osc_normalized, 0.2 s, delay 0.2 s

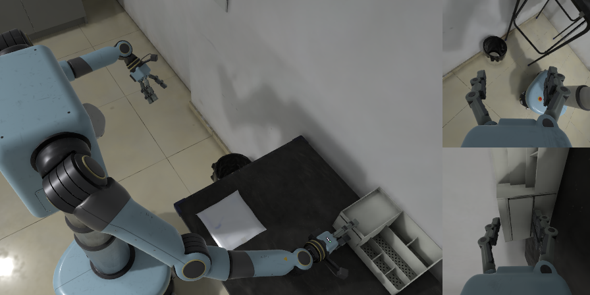R 679 -556 79, 98 2 -22, -22 0 -98, 63. L 463 323 11, 31 -67 -68, -71 -64 30, 104. Camera 59 -737 1185, 33 48 -81, 84 -54 2

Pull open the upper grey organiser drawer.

[0.002, -0.001, 0.011, 0.000, 0.000, 0.000, -0.21, 0.000, 0.000, 0.000, 0.000, 0.000, 0.000, -1.00]
